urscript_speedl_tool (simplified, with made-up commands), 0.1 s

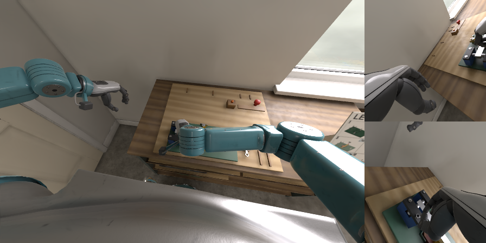R -4 493 232, 0 100 0, -14 0 99, 0, tips 17 39 107, 19 54 108, 7 43 74. L -257 388 329, 0 100 0, -49 0 -87, 33, tips 15 -23 124, 23 -70 126, 7 -71 126. Base. Camera 588, 0 85 53, 100 0 0

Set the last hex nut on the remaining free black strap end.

right: speedl(in_tool([0.000, 0.000, 0.000, -0.01, 0.00, -0.53]), a=5)
right: rq_move(245)
right: set_thumb([-0.001, -0.010, 0.001])
right: set_index([-0.002, 0.011, 0.002])
right: set_middle([0.000, 0.000, 0.000])
left: speedl(in_tool([0.000, 0.000, 0.000, 0.00, 0.00, 0.00]), a=5)
left: rq_move(167)
left: set_thumb([0.000, 0.000, 0.000])
left: set_index([0.000, 0.000, 0.000])
left: set_middle([0.000, 0.000, 0.000])
set_base([0.000, 0.000, 0.00])
